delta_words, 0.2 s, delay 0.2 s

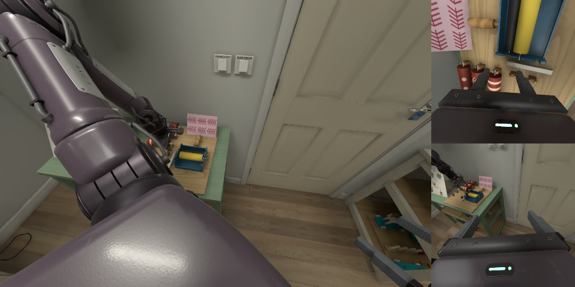R 335 345 68, -29 42 86, 95 2 31, 110. L -222 576 517, 6 93 35, -16 36 -92, 60. Base. Camera 689, 0 75 66, 100 0 0

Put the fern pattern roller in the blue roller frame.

R away 1 tipaway 0 L left 59 down 4 away 73 tipnear 8 tipleft 1 B500500500
